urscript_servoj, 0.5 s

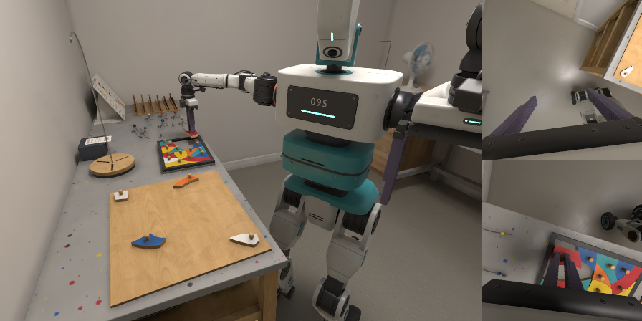R joints 99 134 -92 75 -97 93 142, -8 -745 83, 0 0 -100, 36 93 0, 13. L joints -22 132 38 100 129 -91 32, 409 318 311, 0 0 -100, 0 -100 0, 128. Torso joints 335. Base. Camera 850 295 573, -69 -57 -46, -63 78 -2
servoj([1.7207, 2.3352, -1.5979, 1.3166, -1.6915, 1.6237, 2.4848]) # right
rq_move(230) # right
servoj([-0.3897, 2.2992, 0.6599, 1.7474, 2.2496, -1.5828, 0.5630]) # left
rq_move(0) # left
set_torso([0.335])
set_base([0.000, 0.000, 0.0000])

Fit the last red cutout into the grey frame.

servoj([1.7292, 2.3372, -1.6180, 1.3154, -1.6945, 1.6063, 2.4860]) # right
rq_move(254) # right
set_base([0.000, 0.000, 0.0001])
